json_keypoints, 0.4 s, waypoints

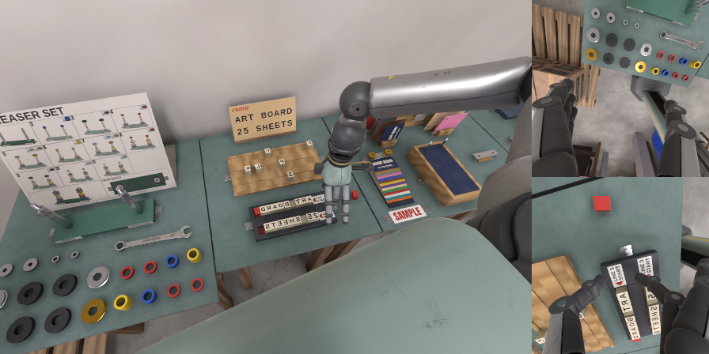R 383 -342 884, -7 3 -100, -94 32 8, 42, tips 0 -31 145, 23 102 129, 0 29 147, -23 102 129. L 347 444 1177, 0 0 -100, 0 -100 0, 126, tips 0 76 145, 23 -74 147, 0 -74 147, -23 -74 147. Base. Head -23 56. Camera 119 -28 1514, 51 -22 -83, -39 -92 0
{"right": {"points": [392.5, -345.0, 1003.2, 412.5, -351.9, 881.1, 354.4, -331.9, 886.0], "thumb": [0.0, -30.6, 144.7], "index": [23.0, 102.0, 129.5], "middle": [0.0, 28.8, 146.6], "ring": [-23.0, 102.4, 129.0]}, "left": {"points": [347.4, 443.8, 1296.9, 346.9, 370.5, 1177.0, 347.2, 516.6, 1176.7], "thumb": [0.0, 75.7, 144.9], "index": [23.0, -74.1, 146.5], "middle": [0.0, -74.1, 146.5], "ring": [-23.0, -74.1, 146.5]}, "base": [0.0, 0.0, 0.000], "head": [-0.402, 0.978]}

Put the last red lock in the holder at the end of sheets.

{"right": {"points": [373.5, -446.3, 1001.0, 391.9, -455.9, 878.8, 335.5, -430.5, 884.1], "thumb": [0.0, -30.7, 144.7], "index": [23.0, 102.2, 129.3], "middle": [0.0, 29.7, 146.6], "ring": [-23.0, 101.9, 129.4]}, "left": {"points": [347.2, 443.2, 1297.1, 346.8, 369.9, 1177.2, 347.2, 516.0, 1176.9]}, "base": [-0.1, -0.1, 0.000], "head": [-0.400, 0.977]}
